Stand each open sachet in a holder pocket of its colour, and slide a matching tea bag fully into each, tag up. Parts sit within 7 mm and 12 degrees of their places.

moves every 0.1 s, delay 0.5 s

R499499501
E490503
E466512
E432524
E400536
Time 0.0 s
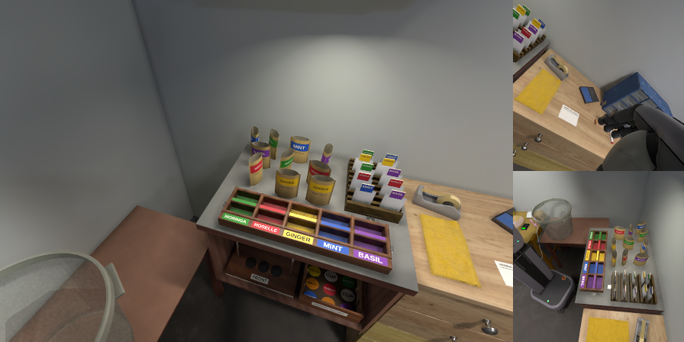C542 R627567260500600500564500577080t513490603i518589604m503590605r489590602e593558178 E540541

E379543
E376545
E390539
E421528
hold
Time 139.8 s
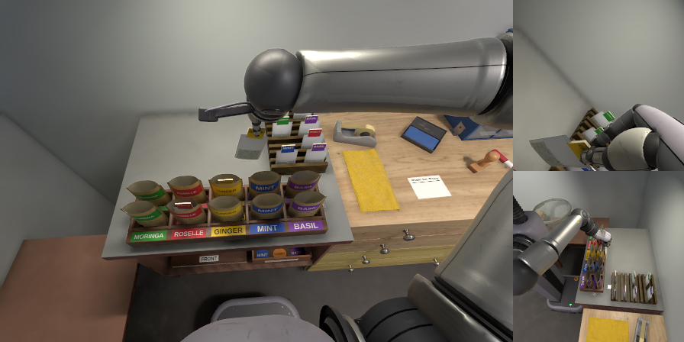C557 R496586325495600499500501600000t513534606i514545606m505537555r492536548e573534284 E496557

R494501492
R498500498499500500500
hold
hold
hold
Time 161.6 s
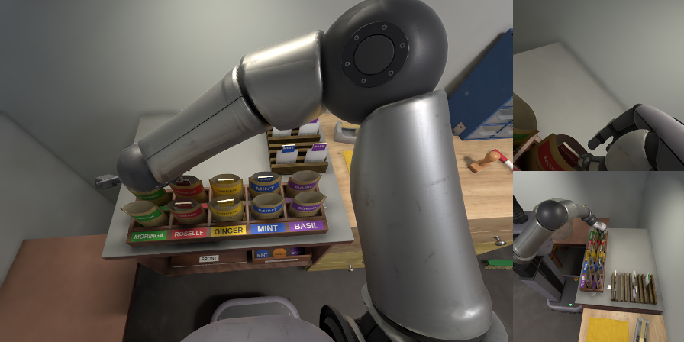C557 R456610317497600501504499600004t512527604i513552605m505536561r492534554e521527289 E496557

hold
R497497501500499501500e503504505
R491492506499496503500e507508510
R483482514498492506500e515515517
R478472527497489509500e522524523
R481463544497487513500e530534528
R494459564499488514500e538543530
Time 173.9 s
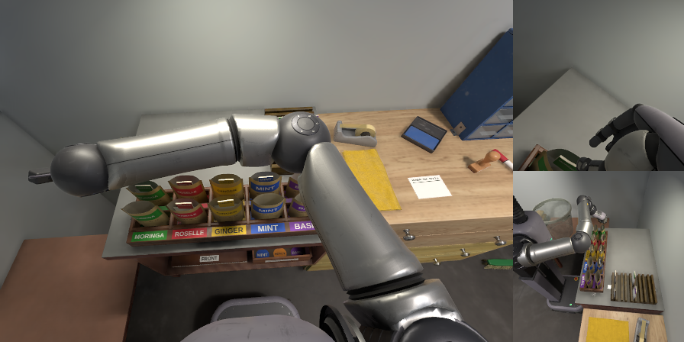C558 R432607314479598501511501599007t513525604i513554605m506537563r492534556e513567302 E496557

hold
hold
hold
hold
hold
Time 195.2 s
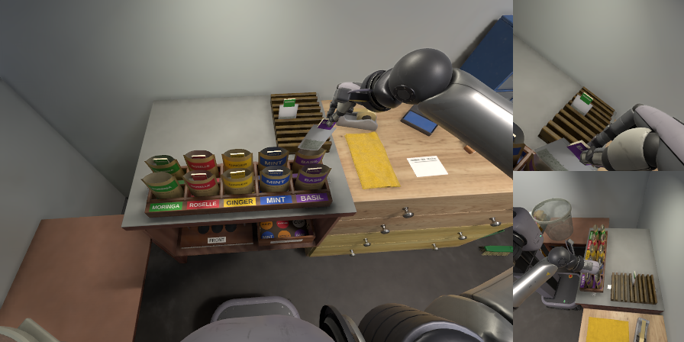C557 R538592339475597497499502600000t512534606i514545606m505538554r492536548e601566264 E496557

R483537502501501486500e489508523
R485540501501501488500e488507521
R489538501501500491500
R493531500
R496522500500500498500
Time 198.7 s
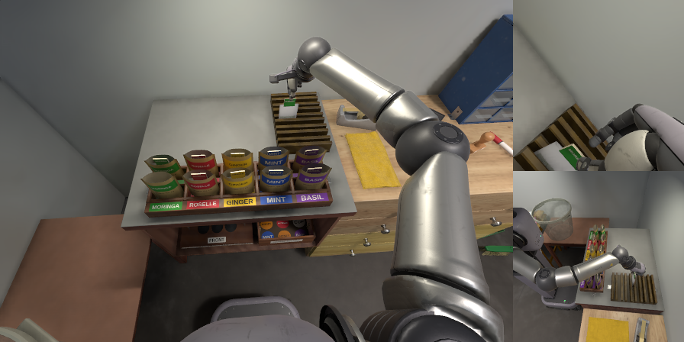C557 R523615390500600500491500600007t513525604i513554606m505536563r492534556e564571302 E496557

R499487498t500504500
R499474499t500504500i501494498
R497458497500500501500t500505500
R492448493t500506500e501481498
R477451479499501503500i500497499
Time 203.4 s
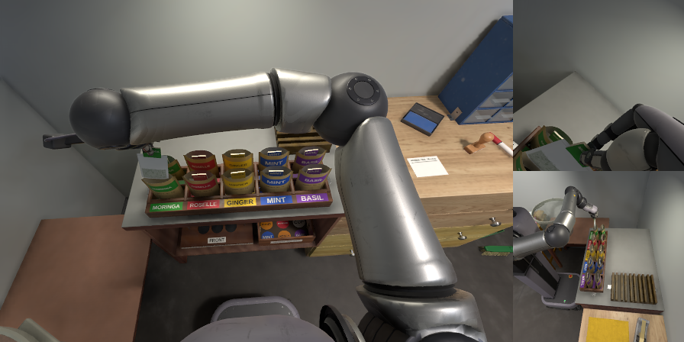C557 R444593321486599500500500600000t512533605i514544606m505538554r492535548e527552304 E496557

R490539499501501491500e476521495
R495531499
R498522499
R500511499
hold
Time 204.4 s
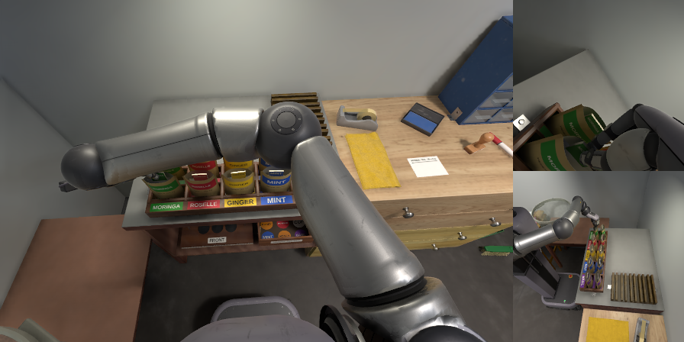C557 R438617321512599502501498600000t512533605i514544606m505538554r492535548e508561300 E496557

R500489500t500495499i499506499m500500505r500499505
R500481500t500492499i499509499m500500505
R500468500t500492499i499510499m500500505r500499505
R500458499t500495500i499506500m500499503e504482497
R500452499m500500502e502481496
R500453499m500500501
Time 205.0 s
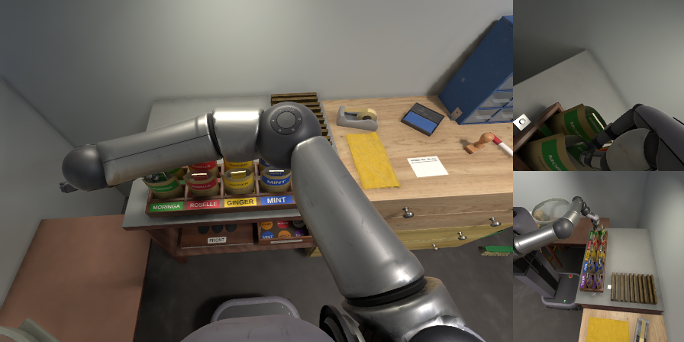C557 R438616321512599502501498600000t512532605i514545606m505537556r492535550e508560300 E496557

R500460500
R500470499
R500483499
R500492499
hold
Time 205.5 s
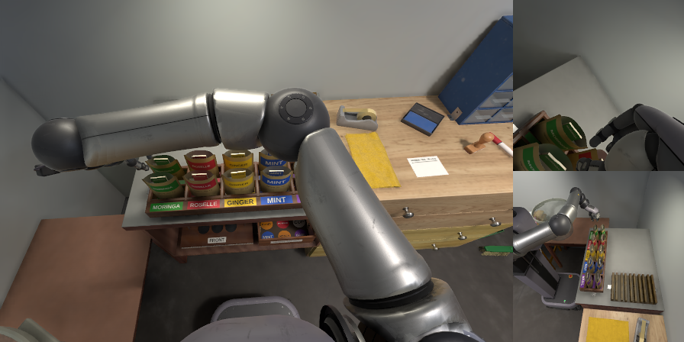C557 R438601321512599502501498600008t512524604i513554605m505537562r492533556e509554299 E496557

hold
hold
hold
hold
hold
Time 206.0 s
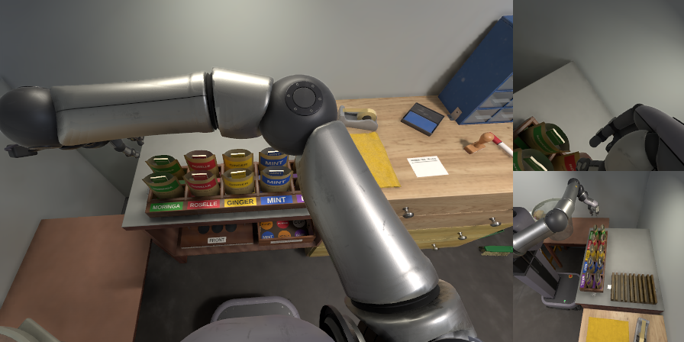C557 R438592321512599502501498600008t512524604i513554605m505537562r492533556e510549298 E496557

hold
hold
hold
hold
hold
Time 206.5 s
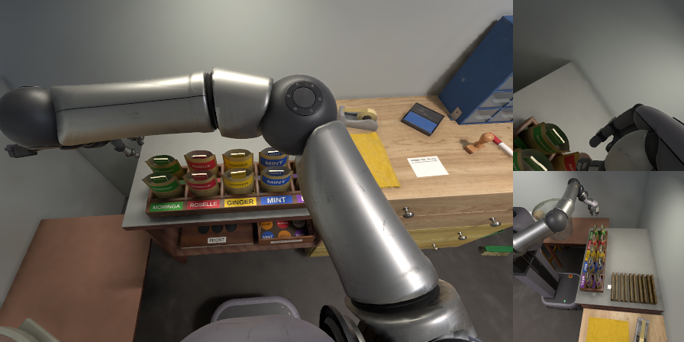C557 R438592321512599502501498600008t512524604i513554605m505537562r492533556e510549297 E496557

hold
hold
hold
hold
hold
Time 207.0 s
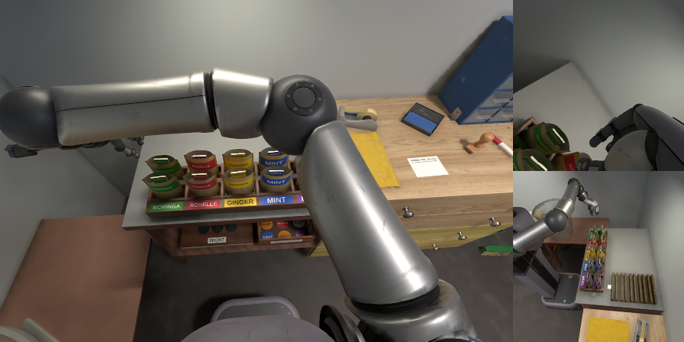C557 R438592321512599502501498600008t512524604i513554605m505537562r492533556e510549297 E496557

done
